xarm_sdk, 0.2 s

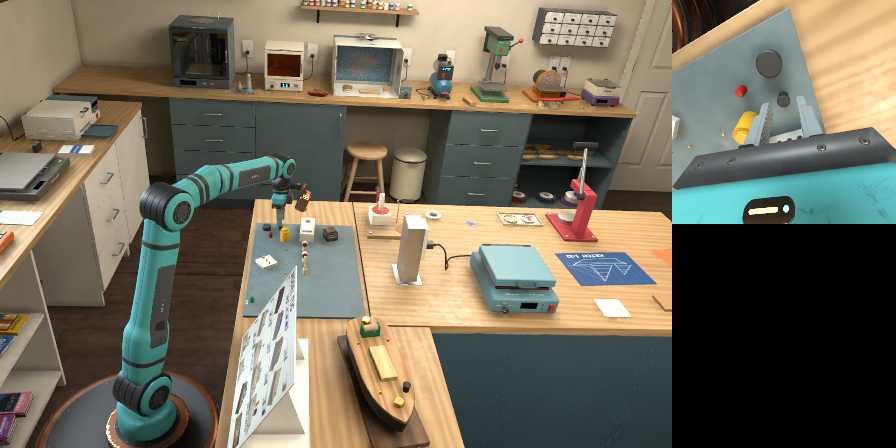R 456 599 56, 0 0 -100, 16 99 0, 35. Base. Camera 536 -1240 1127, 6 86 -51, 100 -4 6
arm.set_servo_cartesian([455.8, 598.8, 56.5, -180.0, 0.0, 171.0])
arm.set_gripper_position(267)
base.move(0.0, 0.0, 0.0)

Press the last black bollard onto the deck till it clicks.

arm.set_servo_cartesian([456.3, 598.1, 57.1, -180.0, -0.1, 170.9])
base.move(0.0, 0.2, 0.0)
